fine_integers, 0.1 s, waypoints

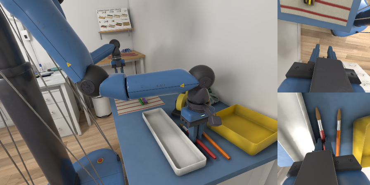R 531 -351 22, 0 0 -100, 100 8 0, 12. L 351 290 82, 0 -17 -98, -100 -4 1, 29. Base. Camera 275 -688 397, 18 89 -42, 97 -24 -10
53141,-35118,2228,21337,23043,57,1230,35054,29021,8204,21694,-20884,1822,2928,0,0,0

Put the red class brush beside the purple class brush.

53141,-35118,6228,21348,23055,46,727,35022,29045,8191,21817,-20793,1898,2928,-41,60,0
